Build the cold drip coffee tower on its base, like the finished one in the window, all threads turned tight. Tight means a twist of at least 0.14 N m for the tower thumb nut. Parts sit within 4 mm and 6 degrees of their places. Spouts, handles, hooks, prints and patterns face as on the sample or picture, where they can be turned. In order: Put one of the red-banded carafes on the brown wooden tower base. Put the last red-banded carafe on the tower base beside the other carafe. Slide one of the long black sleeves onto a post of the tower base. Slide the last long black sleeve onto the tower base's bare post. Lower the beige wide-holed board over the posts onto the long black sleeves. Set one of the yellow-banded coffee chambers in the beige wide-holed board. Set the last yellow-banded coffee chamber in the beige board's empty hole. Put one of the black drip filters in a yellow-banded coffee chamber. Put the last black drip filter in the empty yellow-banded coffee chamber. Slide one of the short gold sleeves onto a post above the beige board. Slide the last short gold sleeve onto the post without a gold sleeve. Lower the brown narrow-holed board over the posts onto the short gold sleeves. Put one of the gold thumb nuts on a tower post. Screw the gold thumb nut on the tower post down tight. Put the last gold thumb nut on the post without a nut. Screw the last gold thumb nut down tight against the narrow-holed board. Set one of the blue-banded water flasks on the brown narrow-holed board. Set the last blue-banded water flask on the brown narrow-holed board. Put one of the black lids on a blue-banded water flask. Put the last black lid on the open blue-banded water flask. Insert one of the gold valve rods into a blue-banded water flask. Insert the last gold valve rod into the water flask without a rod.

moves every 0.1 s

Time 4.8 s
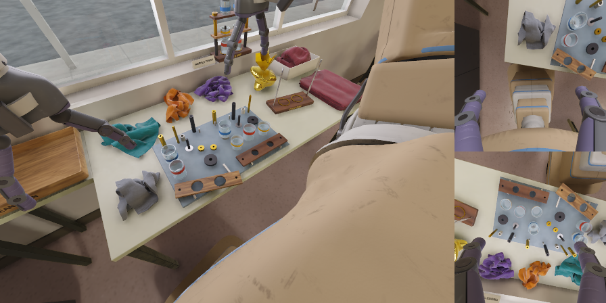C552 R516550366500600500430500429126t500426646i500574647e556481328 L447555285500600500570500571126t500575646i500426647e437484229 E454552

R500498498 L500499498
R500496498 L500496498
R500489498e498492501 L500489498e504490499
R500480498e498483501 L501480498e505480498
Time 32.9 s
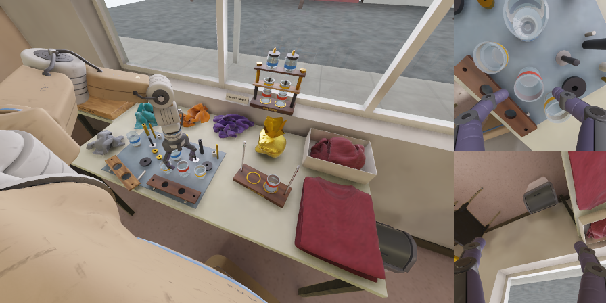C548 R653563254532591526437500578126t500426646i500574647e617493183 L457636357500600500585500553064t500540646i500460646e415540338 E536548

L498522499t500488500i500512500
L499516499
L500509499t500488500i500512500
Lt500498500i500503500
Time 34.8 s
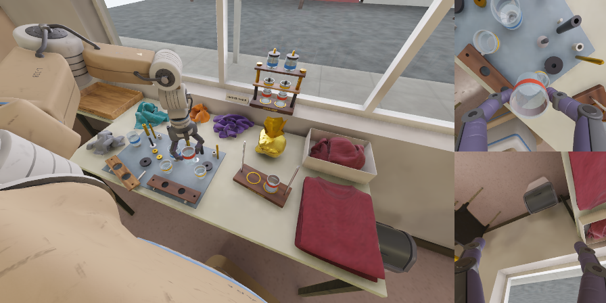C548 R653563254532591526437500578126t500426646i500574647e617493183 L470617353501600501588499547042t500528645i500470646e422528340 E536548

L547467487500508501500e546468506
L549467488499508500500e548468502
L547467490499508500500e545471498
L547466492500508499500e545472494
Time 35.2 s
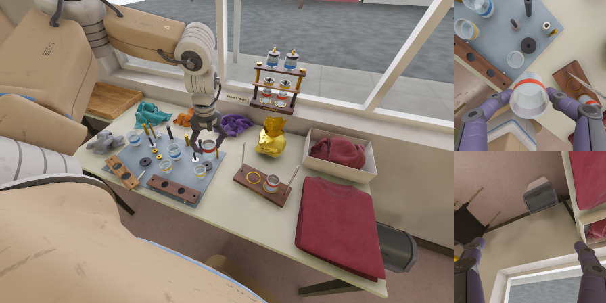C548 R653563254532591526437500578126t500426646i500574647e617493183 L489603349499600500593500537042t500528645i500470646e440515341 E536548

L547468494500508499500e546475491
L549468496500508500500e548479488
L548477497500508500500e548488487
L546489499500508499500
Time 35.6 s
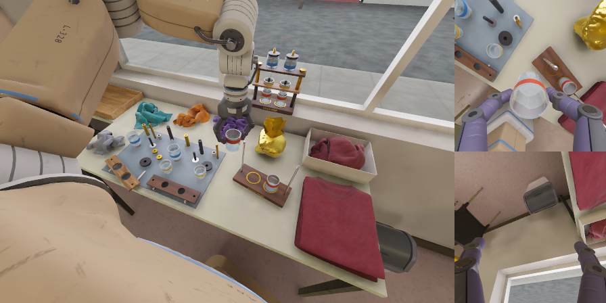C548 R653563254532591526437500578126t500426646i500574647e617493183 L509592347499600500597501526042t500528645i500470646e459506336 E536548

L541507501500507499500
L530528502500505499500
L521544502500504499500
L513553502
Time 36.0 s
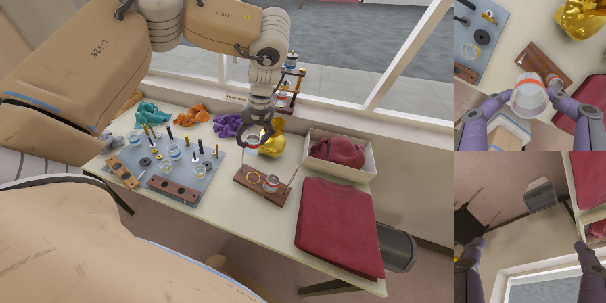C548 R653563254532591526437500578126t500426646i500574647e616493183 L524601348499600500598501518042t500528645i500470646e474512334 E536548

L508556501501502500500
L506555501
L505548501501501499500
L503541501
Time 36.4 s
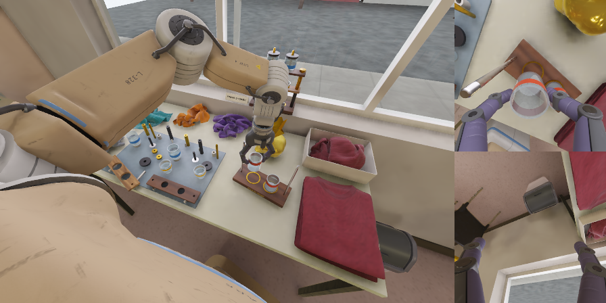C548 R653563254532591526437500578126t500426646i500574647e616493183 L528623348499600500599501516042t500528645i500470646e482527334 E536548

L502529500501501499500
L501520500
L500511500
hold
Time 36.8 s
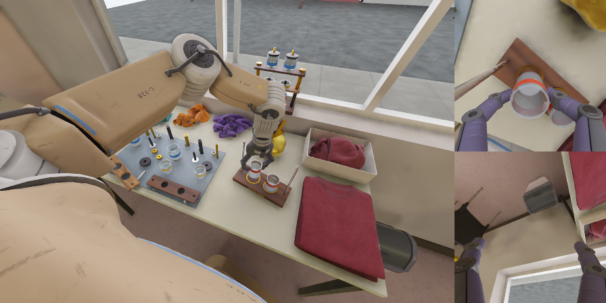C548 R653563254532591526437500578126t500426646i500574647e616493183 L529633348500600501599500515042t500528645i500470646e484534333 E536548

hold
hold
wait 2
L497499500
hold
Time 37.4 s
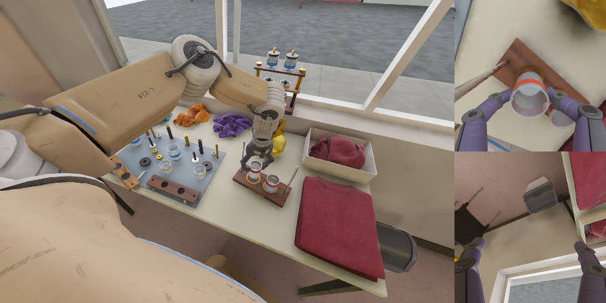C548 R653563254532591526437500578126t500426646i500574647e616493183 L529633348500600501599500515042t500528645i500470646e484534333 E536548

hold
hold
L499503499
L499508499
